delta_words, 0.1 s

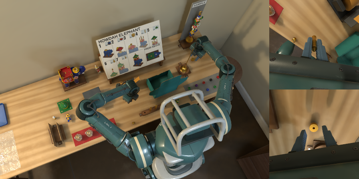R 473 1516 873, -2 100 -1, 67 0 -74, 42. L 6 1406 499, 0 100 0, 61 0 79, 12. Base. Camera 2325, 2 93 37, 100 -2 0

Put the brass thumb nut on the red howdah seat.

R down 21 away 1 ccw 1 L right 0 close 6 B500500500
